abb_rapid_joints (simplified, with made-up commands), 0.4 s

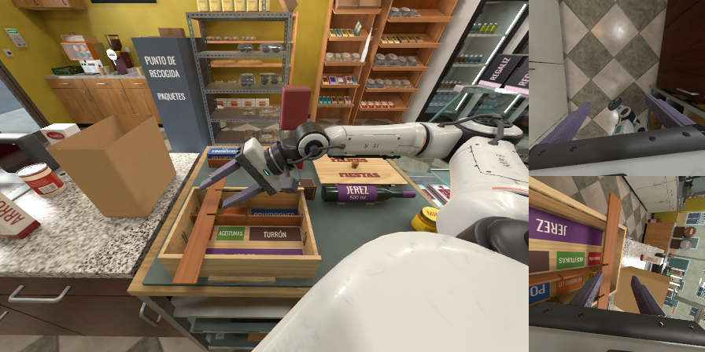R joints 93 82 -94 131 -89 34 -91, 459 -170 164, 53 63 -57, 37 43 82, 67. L joints 117 118 -100 132 -90 109 -104, 217 466 93, 0 0 -100, 87 -50 0, 128. Torso joints 372. Base. Head -40 38. Camera 136 -56 474, 60 -51 -62, -64 -77 0
T_ROB_R: MoveAbsJ [93.1,82.2,-94.2,131.5,-89.3,33.8,-91.0], v10, fine, tool0;
T_ROB_R: g_MoveTo 67.3;
T_ROB_L: MoveAbsJ [117.4,117.9,-100.4,132.4,-89.6,108.8,-104.0], v10, fine, tool0;
T_ROB_L: g_MoveTo 128.0;
Set_torso [372.2];
Set_base [0.0,0.0,0.0];
Set_head [-40.0,38.1];

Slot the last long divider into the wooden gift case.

T_ROB_R: MoveAbsJ [86.4,79.1,-97.7,129.2,-99.7,21.9,-87.6], v100, fine, tool0;
T_ROB_L: MoveAbsJ [117.4,117.9,-100.3,132.5,-89.6,108.8,-104.0], v10, fine, tool0;
